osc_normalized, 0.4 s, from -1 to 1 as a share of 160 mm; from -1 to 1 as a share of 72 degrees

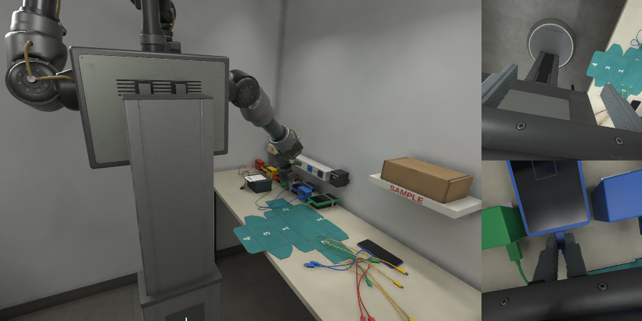R 374 -745 48, -1 -31 -95, -100 2 0, 11. L 260 -58 639, 0 0 -100, 0 -100 0, 110. Base. Camera -680 94 653, 85 -42 -32, -43 -90 3

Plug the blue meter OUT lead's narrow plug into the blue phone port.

[0.008, 0.008, 0.003, 0.006, -0.003, 0.000, 0.52, 0.000, 0.000, 0.000, 0.000, 0.000, 0.000, -1.00, 0.000, 0.000, 0.000]
